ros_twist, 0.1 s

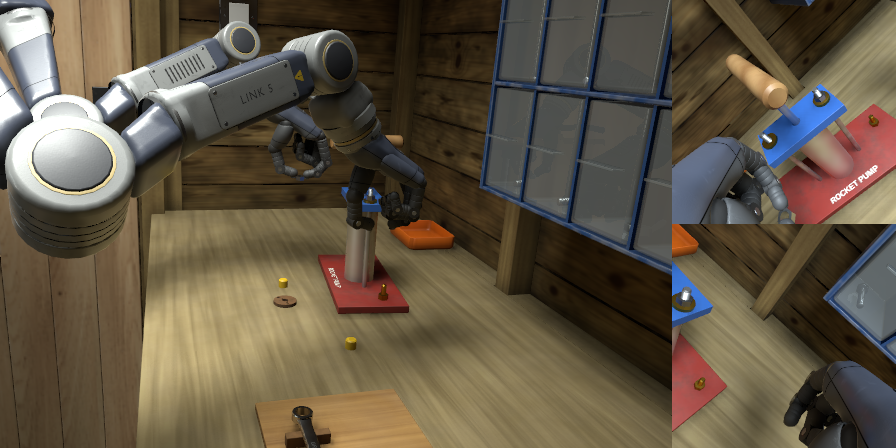R 619 -86 155, -3 3 -100, 96 26 -2, 10, tips 17 29 107, 17 65 108, 6 43 74, -10 40 66, -21 39 59. L 541 168 169, 0 0 -100, -100 6 0, 3, tips 18 -34 106, 19 -57 108, 6 -45 62, -10 -42 56, -22 -41 51. Base. Camera 429 -817 377, 17 95 -27, 99 -16 5

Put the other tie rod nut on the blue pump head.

right_twist: {linear: {x: -0.004, y: -0.024, z: -0.005}, angular: {x: -0.03, y: 0.01, z: -0.03}}
right_gripper: {position: 0.010}
right_thumb: {thumb_x: 0.000, thumb_y: 0.000, thumb_z: 0.000}
right_index: {index_x: 0.000, index_y: 0.000, index_z: 0.000}
right_middle: {middle_x: 0.000, middle_y: 0.000, middle_z: 0.000}
right_ring: {ring_x: 0.000, ring_y: 0.000, ring_z: 0.000}
right_little: {little_x: 0.000, little_y: 0.000, little_z: 0.000}
left_twist: {linear: {x: 0.149, y: 0.033, z: 0.068}, angular: {x: 0.01, y: 0.00, z: -0.14}}
left_gripper: {position: 0.000}
left_thumb: {thumb_x: 0.000, thumb_y: 0.000, thumb_z: 0.000}
left_index: {index_x: 0.000, index_y: 0.000, index_z: 0.000}
left_middle: {middle_x: 0.000, middle_y: 0.000, middle_z: 0.000}
left_ring: {ring_x: 0.000, ring_y: 0.000, ring_z: 0.000}
left_little: {little_x: 0.000, little_y: 0.000, little_z: 0.000}
cmd_vel: {linear: {x: 0.000, y: 0.000}, angular: {z: 0.00}}
